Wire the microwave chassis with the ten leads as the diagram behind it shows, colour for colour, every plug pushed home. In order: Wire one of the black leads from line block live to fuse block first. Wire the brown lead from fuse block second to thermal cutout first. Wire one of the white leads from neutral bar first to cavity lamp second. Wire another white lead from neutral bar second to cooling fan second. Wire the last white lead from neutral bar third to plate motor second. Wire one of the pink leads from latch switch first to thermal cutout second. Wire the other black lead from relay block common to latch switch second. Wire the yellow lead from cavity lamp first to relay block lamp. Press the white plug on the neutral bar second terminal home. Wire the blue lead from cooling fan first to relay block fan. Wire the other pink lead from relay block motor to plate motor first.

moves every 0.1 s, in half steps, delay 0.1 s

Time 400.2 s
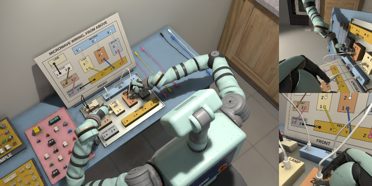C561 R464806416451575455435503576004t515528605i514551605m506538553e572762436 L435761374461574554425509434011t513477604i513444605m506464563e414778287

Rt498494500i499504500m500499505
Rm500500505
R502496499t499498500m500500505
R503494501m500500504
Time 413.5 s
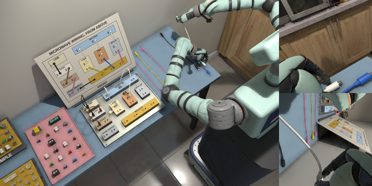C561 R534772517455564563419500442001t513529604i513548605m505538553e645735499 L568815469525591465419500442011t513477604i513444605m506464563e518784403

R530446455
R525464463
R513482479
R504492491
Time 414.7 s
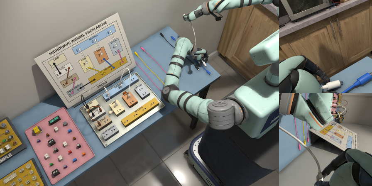C561 R541760507455564562419500442002t513529604i513549605m505538554e652727499 L568815469525591465419500442011t513477604i513444605m506464563e518784403

hold
L503496498
L505496497
R501496497
hold
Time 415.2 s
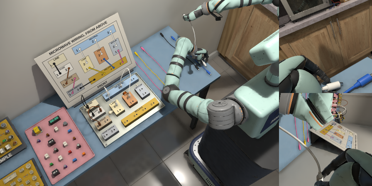C561 R541760507455564562419500442002t513529604i513549605m505538554e652727499 L569814469525591465419500442011t513477604i513444605m506464563e518784403

hold
Lt500498500i500502500
Lt500495500i500505500
hold
Lt500495500i500505500
Lt500496500i501505500
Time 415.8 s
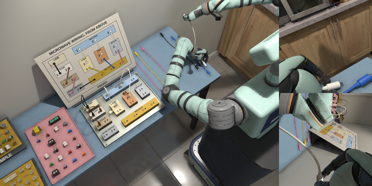C561 R541760507455564562419500442002t513529604i513549605m505538554e652727499 L569814469525591465419500442005t513474604i513448605m506464563e518784403

Lt500496500i501505500
Lt500498499i500502499
Lt500494498i500506498m500500498
Lt501490496i502509496m500500497
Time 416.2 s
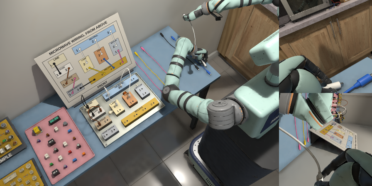C561 R541760507455564562419500442002t513529604i513549605m505538554e652727499 L569814469525591465419500442002t513472605i513450606m506464563e518784403

Lt501489496i502510496
Li502511496m500500497
Lt501490497m500500497
hold
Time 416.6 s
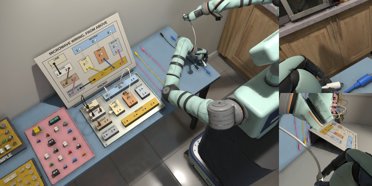C561 R541760507455564562419500442002t513529604i513549605m505538554e652727499 L569814469525591465419500442001t513471604i514451605m506464560e518784403

Lm500500497
hold
L501494497
R504498491497502499500 L498480501503500501500m500500498
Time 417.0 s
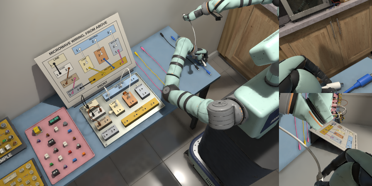C561 R541760507455564562419500442002t513529604i513549605m505538554e652727499 L569814469525591465419500442001t513471604i514451605m506463556e518784403

R506500485493504499500 L493466504505498504500
R504502486485506497500 L490464503508498507500
R500506488477510497500 L488468502512498509500m500499498
R496508489475514496500 L486472503515498510500
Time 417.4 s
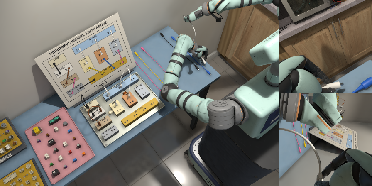C561 R542761505459570558416496445002t513529604i513549605m505538554e652727499 L567808470522593470419500441001t513471604i514451605m506463554e516781404

R494510490472514495500 L488476502516498512500
R493510492469514494500 L487478501517498513500
R494510494468514495500 L487478501519498512500
R493510492468514495500e480502497 L487478501519498512500
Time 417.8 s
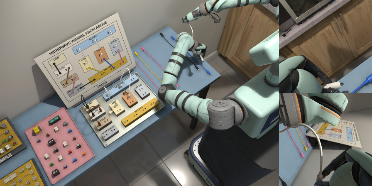C561 R541764503467583545411488457002t513529604i513549605m505538554e649727499 L564804472513598483420500440001t513471604i514451605m506462553e513779402

R493510492468516495500 L487478501518498515500
R493510492468516495500 L486478499518498515500
R494510494468516495500 L486478499519498512500
R493510495469516494500 L487480501519498512500
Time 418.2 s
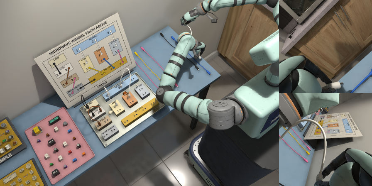C561 R539768502475593525406482471002t513529604i513549605m505538554e645728498 L560799473502600497421500438001t513471604i514451605m506462553e510778399

R493512495469514494500 L487480501517498513500
R494512494468514495500 L487480501520498514500t502489497i501510497
R495512496469516497500 L488480502520498514500e498508492
R494512494469516497500 L488478502517498513500
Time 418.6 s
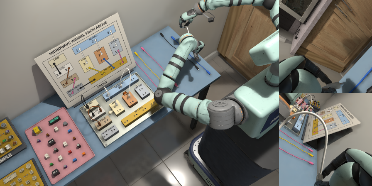C561 R538771500480598504403481487002t513529604i513549605m505538554e642731498 L557796474492599512422501437001t513471604i513451605m506462553e508777397

R494512494469516494500 L487478501517498513500
R494512494469516494500 L487480501520498514500
R494514494468514495500 L488480500520498514500
R494514494468514495500 L487480501519498512500
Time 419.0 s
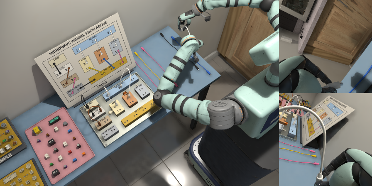C561 R536775499483597482401484504002t513529604i513549605m505538554e640734498 L553791475482595525423502436001t514470604i513451606m506462553e507778395

R497514495468516495500 L487480501519498512500
R496512493470516496500 L487480501518498515500
R495514496470516496500 L488482502518496515500
R495514496468516495500e486518496 L488482502519496512500
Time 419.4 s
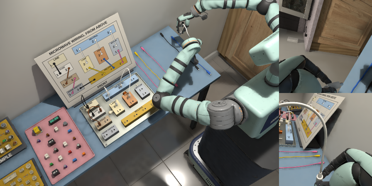C561 R535778497483590460402490519002t513529604i513549605m505538554e638738498 L549787476471588538424503435001t514470604i513451606m506462553e505779392

R496514493468516495500 L488480500519498512500
R496514493469514494500 L487480501520498514500
R496514493470514496500 L488482502517498513500
R497508495480510497500 L493488499509498508500
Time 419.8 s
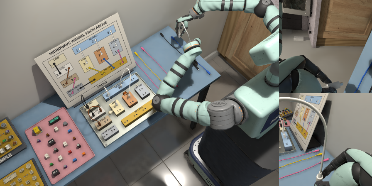C561 R533781496481579441405500531002t513529604i513549605m505538554e636742497 L546783477462578549425505434001t514470604i513451606m506462553e505780390

L499494498505500504500
hold
R503496498
hold
hold
